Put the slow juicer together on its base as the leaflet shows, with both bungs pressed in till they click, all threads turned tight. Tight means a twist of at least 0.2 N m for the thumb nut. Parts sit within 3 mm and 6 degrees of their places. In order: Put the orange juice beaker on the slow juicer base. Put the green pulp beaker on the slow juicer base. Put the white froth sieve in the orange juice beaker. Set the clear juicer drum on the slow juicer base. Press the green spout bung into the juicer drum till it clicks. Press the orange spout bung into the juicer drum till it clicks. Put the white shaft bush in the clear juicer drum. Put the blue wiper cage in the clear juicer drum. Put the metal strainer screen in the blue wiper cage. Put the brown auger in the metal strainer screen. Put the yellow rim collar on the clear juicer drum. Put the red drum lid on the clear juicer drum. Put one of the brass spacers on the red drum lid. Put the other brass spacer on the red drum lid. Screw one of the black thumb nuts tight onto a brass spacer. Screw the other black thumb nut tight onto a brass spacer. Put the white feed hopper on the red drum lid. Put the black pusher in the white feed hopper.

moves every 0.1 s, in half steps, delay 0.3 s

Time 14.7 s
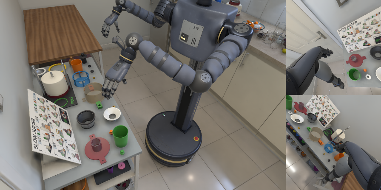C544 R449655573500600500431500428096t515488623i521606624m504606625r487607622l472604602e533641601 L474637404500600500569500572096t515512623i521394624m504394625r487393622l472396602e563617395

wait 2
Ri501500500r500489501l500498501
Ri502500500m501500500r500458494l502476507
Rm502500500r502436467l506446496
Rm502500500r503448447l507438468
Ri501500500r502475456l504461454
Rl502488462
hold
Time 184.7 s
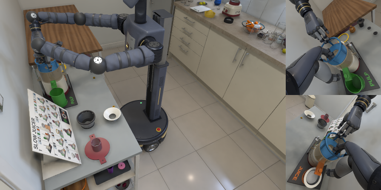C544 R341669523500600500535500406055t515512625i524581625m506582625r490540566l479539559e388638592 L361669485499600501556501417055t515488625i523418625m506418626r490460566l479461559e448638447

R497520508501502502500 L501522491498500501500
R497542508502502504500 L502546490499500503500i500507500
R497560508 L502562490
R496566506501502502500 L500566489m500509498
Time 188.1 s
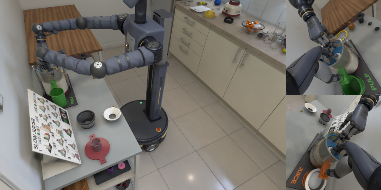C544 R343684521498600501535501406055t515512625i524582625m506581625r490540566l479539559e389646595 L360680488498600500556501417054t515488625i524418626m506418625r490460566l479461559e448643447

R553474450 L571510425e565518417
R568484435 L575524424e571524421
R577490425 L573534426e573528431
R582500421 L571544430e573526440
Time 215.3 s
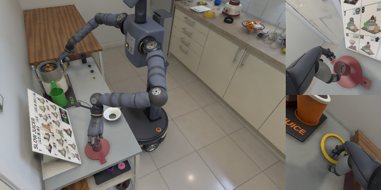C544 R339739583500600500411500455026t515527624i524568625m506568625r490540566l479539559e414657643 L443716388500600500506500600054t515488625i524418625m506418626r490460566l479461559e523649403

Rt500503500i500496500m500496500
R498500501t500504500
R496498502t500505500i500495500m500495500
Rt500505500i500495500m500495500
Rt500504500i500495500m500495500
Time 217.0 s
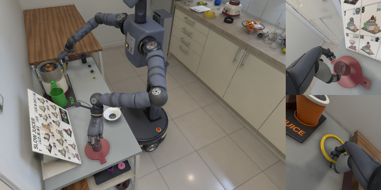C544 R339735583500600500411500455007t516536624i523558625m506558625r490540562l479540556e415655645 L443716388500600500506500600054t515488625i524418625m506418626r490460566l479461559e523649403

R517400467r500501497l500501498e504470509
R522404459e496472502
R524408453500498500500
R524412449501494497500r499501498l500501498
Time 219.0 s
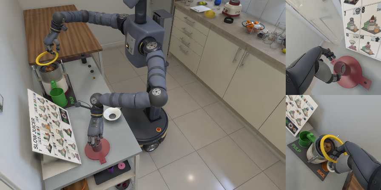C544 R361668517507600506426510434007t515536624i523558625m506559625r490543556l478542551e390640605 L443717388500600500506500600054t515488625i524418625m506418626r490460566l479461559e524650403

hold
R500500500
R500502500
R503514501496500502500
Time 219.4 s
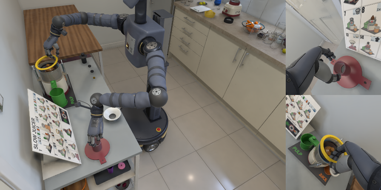C544 R361670514507600506426509434007t515536624i523558625m506559625r490543556l478542551e390641604 L443716388500600500506500600054t515488625i524418625m506418626r490460566l479461559e524650403

R504526505494500500500
R501526502
R497518497498500501500
R497512497499500503500
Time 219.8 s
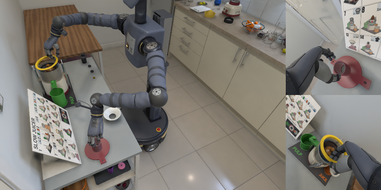C544 R361672514507600505426508434007t515536624i523558625m506559625r490543556l478542551e391643606 L443717388500600500506500600054t515488625i524418625m506418626r490460566l479461559e524650403

R499508498496500506500
R501514502491500510500i497485494m500486493
R504522505488502513500
R504524505488502513500
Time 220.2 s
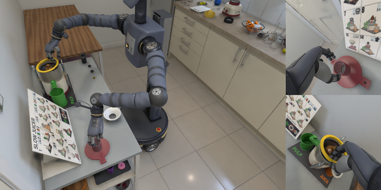C544 R361676514505600503426506433007t515536624i523558625m506559625r490543556l478542551e391645607 L443717388500600500506500600054t515488625i524418625m506418626r490460566l479461559e524650403

R504520505489500511500
R505512502492498508500
hold
hold
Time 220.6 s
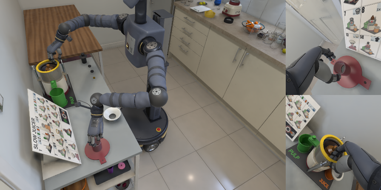C544 R361681514496600495425494434007t515536624i522558625m508558625r490543556l478542551e393649613 L443716388500600500506500600054t515488625i524418625m506418626r490460566l479461559e524650403

hold
Rt501513496i499493497m498493497 Lt500508500i500492500m500492500
Rt501500500i500499500m500499500
Rt500499500i500502500m500501500
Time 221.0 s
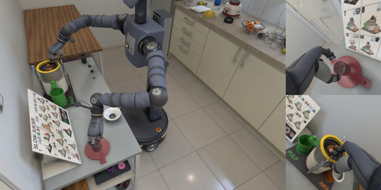C544 R361682514494600492426490434007t515536624i522558625m508558625r490543556l478542551e393650614 L443716388500600500506500600054t515488625i524418625m506418626r490460566l479461559e524650403

Rt500498500i500503500m501503500
Rt500497500i500504500m501504500
Rt500492500i500508500m500508500r500499502l500499501
Rt500492500m499507500r500496503l501497503
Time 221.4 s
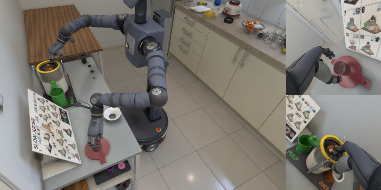C544 R362681514494600492426490434011t515534624i522559626m508559626r490543556l478542551e393650614 L443716388500600500506500600069t515495625i524411626m506411626r490460566l479461559e524650403

Ri501505500r500499505l501498505
Rt500498500m499502500r500499504
Rm499501500r500500507
Rr500499505l500501503 L500506500
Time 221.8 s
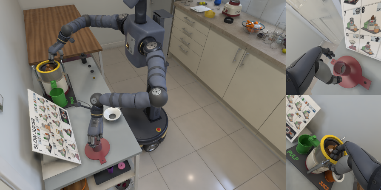C544 R362682514494600492426490434026t515527624i522567626m508567625r490541558l478539553e393650614 L443716388500600500506500600070t515496625i524411625m506411626r490460566l479461559e524650403

Rr500500504 L501518502
R500490500l500500502 L501532502
R500472500r500500501 L500540500
R500458500l500499501e497478497 L500538500500498500500
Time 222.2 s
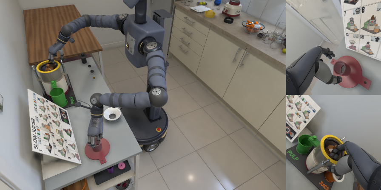C544 R362682514494600492426490434028t515525624i523568626m506569626r490540565l479540557e393650614 L443717388500600500506500600070t515496625i524411625m506411625r490460566l479461559e523650403

R500452500e496472495 L500530500
R500462500 L501518502
Rl501500501
R500496500 L500500500
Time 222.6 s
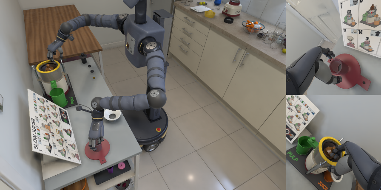C544 R361675514494600492426490434028t515525624i523568626m506569626r490540566l478539559e393646613 L443725388500600500505500600070t515496625i524411625m506411626r490460566l479461559e521653404

hold
hold
Rt500499500i500502500m500499499
Rt500491502i499511502m499491494
Rt499478502i496525502m499478477
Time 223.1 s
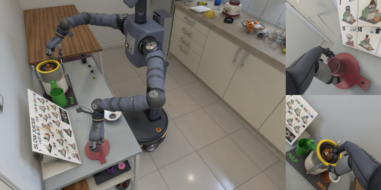C544 R361671514494600492426490434028t515525624i523568626m506569625r490540566l479539560e393645613 L443727388500600500505500600070t515496625i524411625m506411625r490460566l479461559e521653404

Rt500468500i494531499m499477462
Rt500471497i493526496m502487461
Rm501496472
Rm500500487
Rm500499494
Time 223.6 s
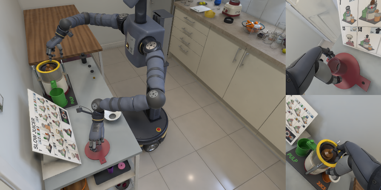C544 R361672514494600492426490434056t515500626i519596627m506545595r490540566l479539560e393645613 L443727388500600500505500600070t515496625i524411625m506411625r490460566l479461559e521653404

hold
R510500498t500508501i499492501m500500499 Lt500496500i500505500m500505500
R528500495t500511501i499488501
R552496489t500514501i499489501 Lt500496500m500505500
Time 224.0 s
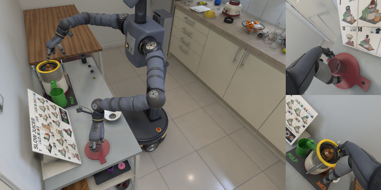C544 R361672514494600492426490434071t515488623i516604624m506544575r490540566l479539560e393645613 L443727388500600500505500600070t515496625i524411625m506411626r490460566l479461559e521653404

R576488486500502500500t500511497i500494499 Lt500496500i500505500m500505500
R593482483t500511491i500493491 Lt500496500i500505500m500505500
R600484480502504499500t501513483i501491487 Li500505500m500505500
R601494473504506498500i501490483 Lt500496500i500505500m500505500
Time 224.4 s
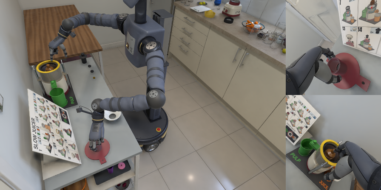C544 R370671513494599492426490434052t515501624i515591626m506544574r490540566l479539560e392644611 L443727388500600500505500600061t515492625i524415625m506416626r490460566l479461559e521653404

R599506468503506497500t501511490i501491489e484488435 Lt500496500i500505500m500505500
R594520461501506497500t501511496i501490494 Lt500501500i500505500m500501500
R588534455502508499500t500505500i500499500 Lt501493500i500503500m500503499
R580548452502508499500t500504499i501495498m500500499r500500499l500500499 L500494500t502478497i499509499m500509497r500500497l500499498
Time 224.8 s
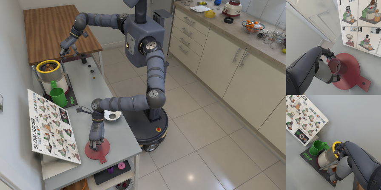C544 R392669508494600493423491436031t516515609i516579611m506544574r490540566l479539560e389642600 L444727388500600500505500600052t515488625i524421626m506421626r490460566l479461559e521653404

R574556450501508497500t500498500i501496500m501500500r499500500l499500500 L500480500t503465492i498514497m500515495l500500497
R571560451501508497500t501500499m500500501r499500500l499500500 L495464509500502500500t503464490i498517496m500517495r500500497l501500497
R569564452502508499500t500501500m500500501r500500501l500500501e517526404 L484454524500506500500t502463490i498520496m500519495r500500497l501499497
R570566454502508499500t500504499i500496498m500500499r500500499l501500500e521504405 L468446543500512500500m500520494r500500497l501499498
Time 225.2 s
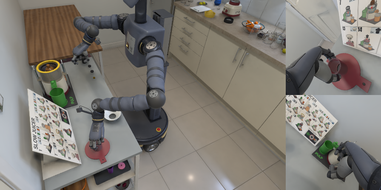C544 R410677498495600495420492441020t516523607i517572607m506544574r490540566l479539559e389647579 L444726388500600500505500600049t515487625i524423626m506423625r490460565l479461558e522653404

R570564456501508497500t501511497i502489495m500500497r500500497l501501497e525488408 L453442560500518500500i498520496r500500497l500500498
R569564457501508497500t500501500i500498500m500500499r500500499l501500500e531498412 L447442572500524500500r500500497l500500498
R569566458502508499500i499503502m500500501r500500501l500500501e540526414 L443442577500526500500
R571568462502506499500 L443442577500528500500m499519494r500499497l500499498
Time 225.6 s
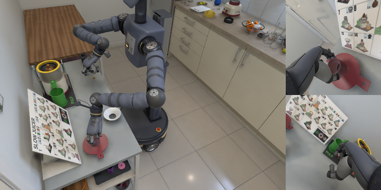C544 R426691488495600496416494446016t517525606i517567607m506544574r490540566l479539560e393649559 L439716395500600500512500599047t515486625i524423626m506423625r490460561l479460555e518651404

R569570463501506497500e557578438 L443444577500530500500e446484505
R565572464499506498500e566608455 L443444576500532500500e445480508
R562576468500506500500i500501500e574618469 L441444576500532500500t504463489r499499499l500499499e444482510
R556580473500506500500e576612486 L443444577500534500500e443482513
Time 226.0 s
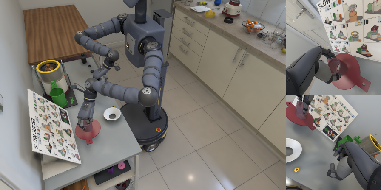C544 R441706479496600498413496451015t517526606i517568608m506544574r490540566l478539560e404659542 L426704411500600500531500595047t515486625i525423626m506423625r490460558l479460552e507648404

R545582477e572602503 L443444577500536500500e443480515
R531572485500502500500e558582515 L443442576500536500500r500499499e443480519
R515554494e541558520 L443444576500536500500e444478521
R504534498e520534518 L442444574502536499500e445476523
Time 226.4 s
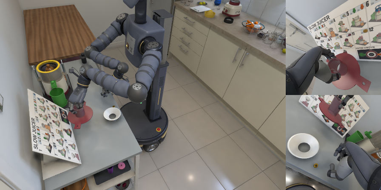C544 R454723472497600499411497455016t517525606i517569608m506544574r490540566l478539560e420683538 L413692428500600500554500584047t515486624i524423626m506423625r490459557l478459551e495644407

Re506516510 L440444575501538502500e444476527
R500502500 L440446575501538502500e444476532
L441448576500536500500e445476534
L439448577500536500500e444476538
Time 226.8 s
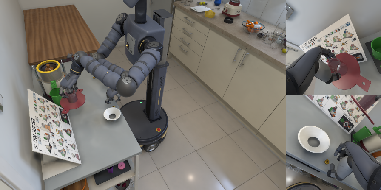C544 R457734471497600499411497455016t517525606i517569608m506544574r490540566l478539560e426692541 L400679444501600500575499566047t515486624i524423626m506423625r490458556l478459551e482639412

L437452578501536502500e441478546
L436454576501534502500e443482550
L436456576500534500500e446482553
L435460579501532502500e446476559
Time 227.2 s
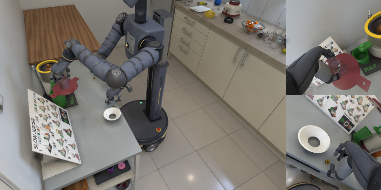C544 R457734470497600499411496455016t517525606i517569608m506544574r490540566l478539560e426692541 L387668461501600500591500542047t515486624i524423626m506423625r490458556l478459551e469634421

L433466579501530502500
L431468580500530500500
L430474581500528500500
L431480578501526502500
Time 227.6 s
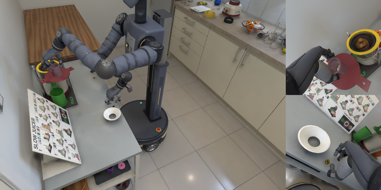C544 R457734470497600499411497455016t517525606i517569608m506544574r490540566l478539560e426692541 L372660478501600500598500518047t515486624i524423626m506423625r490458556l478459551e456629435

L434488575501522502500e463480589
L445496561501516502500e473472581
L463506541499510503500e484480556
L479508522499506503500e493490531
